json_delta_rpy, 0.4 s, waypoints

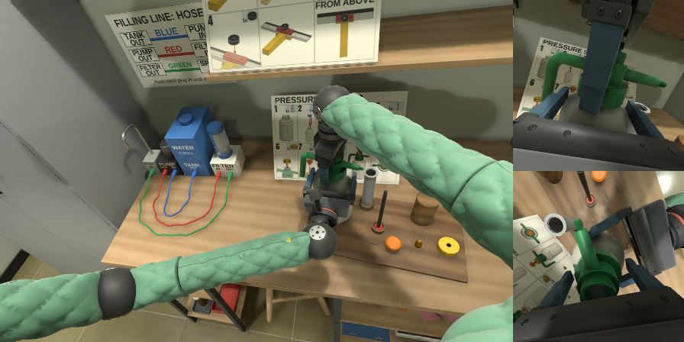R 825 -314 214, 0 1 -100, -97 25 0, 95. L 822 -315 185, 100 0 1, 0 -100 1, 103. Base. Camera 276 -404 842, 59 35 -73, 31 -93 -19

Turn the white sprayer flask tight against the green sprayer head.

{"right": {"position": {"x": 0.3, "y": 0.7, "z": 51.6}}, "left": {"position": {"x": 0.2, "y": 0.6, "z": -5.4}, "rotation": {"roll": 0.0, "pitch": 0.6, "yaw": -0.1}, "grip": 0.82}}
